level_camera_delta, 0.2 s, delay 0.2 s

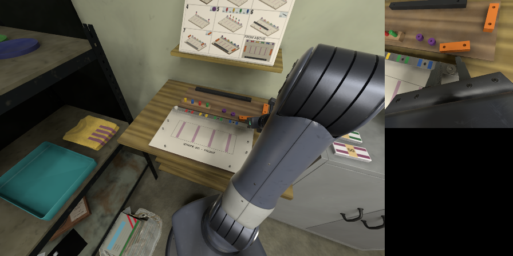R 287 531 500, -8 71 70, 99 1 11, 33. Base. Camera 601, 0 76 65, 100 0 0

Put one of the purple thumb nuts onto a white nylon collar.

R471487558501490499508
